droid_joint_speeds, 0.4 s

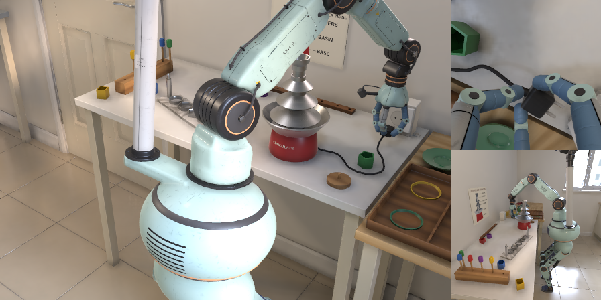R joints 21 39 85 2 52 -23, 497 -211 67, -7 -1 -100, 100 0 -7, 23, tips 0 -12 142, 22 5 146, -23 5 146. Torso joints 264. Base. Camera -895 -635 828, 69 51 -52, 59 -80 0

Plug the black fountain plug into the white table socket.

[-0.10, 0.39, -0.82, -0.11, 0.70, 0.21, 0.95, 0.000, 0.000, 0.000, 0.003, 0.001, 0.003, -0.001, 0.000, 0.003, 0.000, 0.000, 0.000, 0.000]
